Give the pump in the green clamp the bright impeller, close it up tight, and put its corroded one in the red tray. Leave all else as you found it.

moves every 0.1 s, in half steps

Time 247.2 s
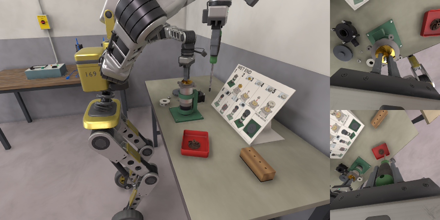C530 R539534397500600500466500406032e487505354 L528589487500600500453500412017e498533553

L500502500
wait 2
L500502500500500500518
L500500500
hold
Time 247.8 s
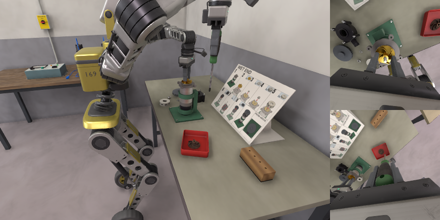C530 R539534397500600500466500406032e487505354 L528589487500600500453500412035e498533553

hold
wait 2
L499474503
L498450511
L494448535
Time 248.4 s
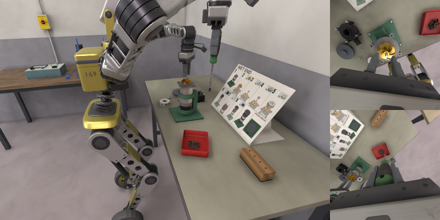C530 R539534397500600500466500406032e487505354 L527582489500600500453500412035e497531554

L490458561e463482546
L484476589e447492565
L480490608
L479502611
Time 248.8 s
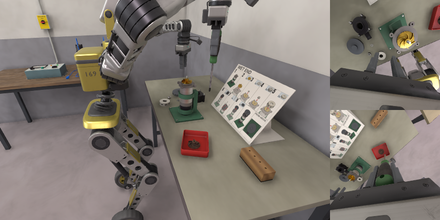C530 R539534397500600500466500406032e487505354 L524577506500600499453500412035e486529567

L481514603
L485540588
L487568572
L491592553e460540531
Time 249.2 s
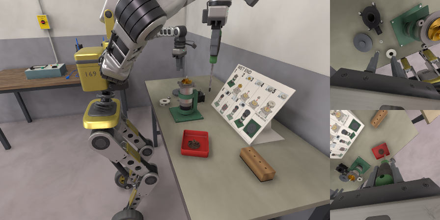C530 R539534397500600500466500406032e487505354 L520589527500600499453499412035e472537579

L493610538e473538520
L496616524
L497618514
L498618508
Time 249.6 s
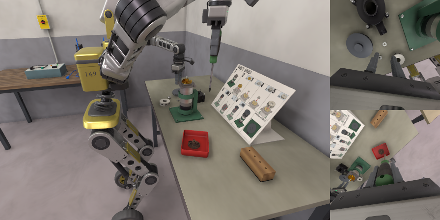C530 R539534397500600500466500406032e487505354 L520614532500600500453499412035e469546582

L499612503
L500590500e513530491
L500564500
L500534500
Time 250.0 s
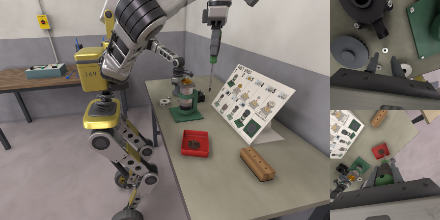C530 R539534397500600500466500406032e487505354 L519632532500600500453500412035e471554581

hold
hold
hold
hold
L503522501
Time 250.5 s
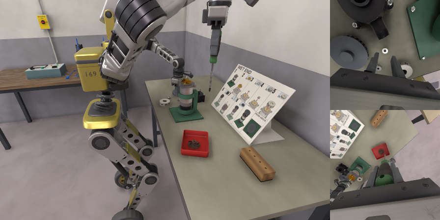C530 R539534397500600500466500406032e487505354 L520633532500600500453500412035e471554581

L503544501
L502552499
L502546499
L500528500
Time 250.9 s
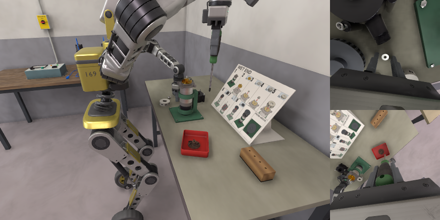C530 R539534397500600500466500406032e487505354 L520644532500600500453500412035e473559579

hold
hold
L500500500500500500466
hold
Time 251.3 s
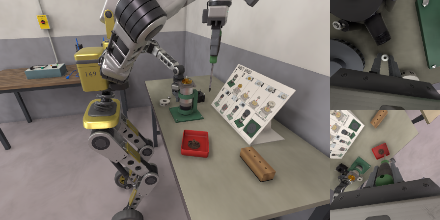C530 R539534397500600500466500406032e487505354 L520644532500600500453500412020e473559579

hold
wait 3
L500468500
L500434500
L500404500e485454514
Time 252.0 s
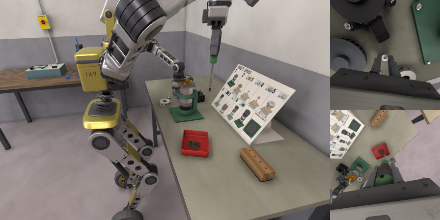C530 R539534397500600500466500406032e487505354 L520637532500600500453500412020e472556580

L500386500
L501376497
L500374496
L502374492
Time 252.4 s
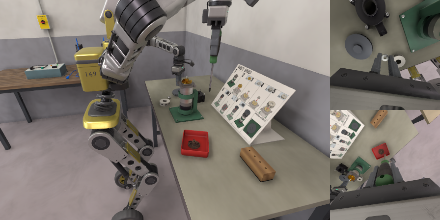C530 R539534397500600500466500406032e487505354 L520610532500600500453500412020e469546582

L502376482e507448493
L505380468
L507390452
L511418433
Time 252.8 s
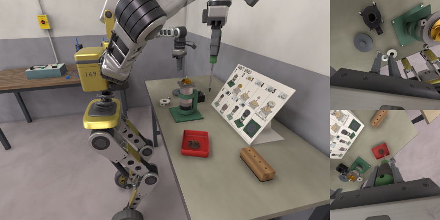C530 R539534397500600500466500406032e487505354 L521584525500600500453500412020e473535579

L516446418
L520474399e569468437
L520494384e574476423
L520504384e569484419
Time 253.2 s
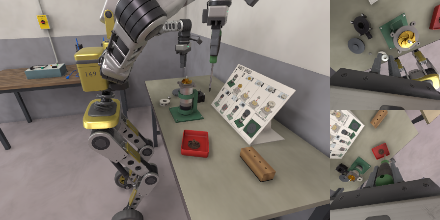C530 R539534397500600500466500406032e487505354 L525577504500600500453500412020e488529565

L518510395e559492421
L513520428e537500447
L507526462
L503518486
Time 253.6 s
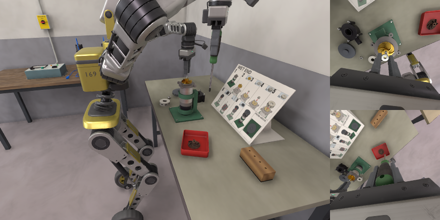C530 R539534397500600500466500406032e487505354 L528580487500600500453500412020e497528552

hold
hold
hold
L501502502
L501506502
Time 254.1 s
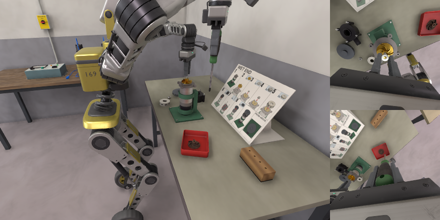C530 R539534397500600500466500406032e487505354 L528581487500600500453500412020e497529552

L498510501
L498510501
L500510500
L500510500
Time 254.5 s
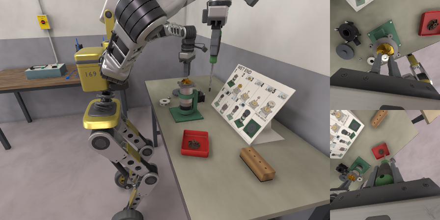C530 R538534397500600500466500406032e487505354 L528584487500600500453500412020e497530553

L500512500
L500510500
L500510500
L500510500
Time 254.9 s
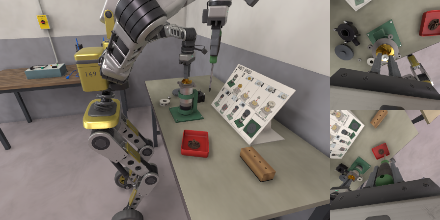C530 R539534397500600500466500406032e487505354 L528586487500600500453500412020e498531553

L500508500
hold
hold
L500500500500500500516
